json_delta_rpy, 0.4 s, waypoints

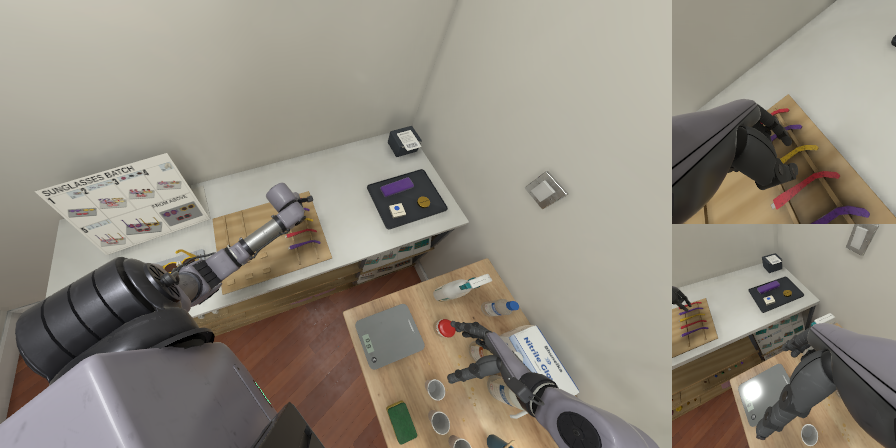R 365 -174 1144, -43 37 -82, 90 28 -34, 96, tips 15 -12 123, 26 105 124, 5 106 125, -16 106 122, -40 102 103. L 397 443 911, -5 -30 -95, -50 -82 28, 14, tips 15 -26 124, 22 -67 126, 5 -43 74, -11 -40 66, -27 -38 60. Base. Head 46 65. Camera 202 43 1727, 29 30 -91, 71 -70 0

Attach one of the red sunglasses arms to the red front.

{"right": {"position": {"x": -0.2, "y": 0.5, "z": 0.5}, "thumb": {"thumb_x": 0.0, "thumb_y": 0.1, "thumb_z": 0.0}, "index": {"index_x": 0.0, "index_y": -0.1, "index_z": 0.0}, "ring": {"ring_x": 0.0, "ring_y": -0.1, "ring_z": 0.0}}, "left": {"position": {"x": -38.8, "y": -11.0, "z": -10.0}, "rotation": {"roll": 20.6, "pitch": 14.8, "yaw": 9.1}, "thumb": {"thumb_x": -0.3, "thumb_y": -1.2, "thumb_z": 0.2}, "index": {"index_x": -0.3, "index_y": 0.4, "index_z": -0.1}, "middle": {"middle_x": 0.0, "middle_y": 0.0, "middle_z": 0.1}, "ring": {"ring_x": -0.1, "ring_y": 0.0, "ring_z": -0.3}, "little": {"little_x": -0.3, "little_y": 0.1, "little_z": 0.1}}, "base": {"forward": 0.3, "left": -0.1, "turn_left": 0.0}}
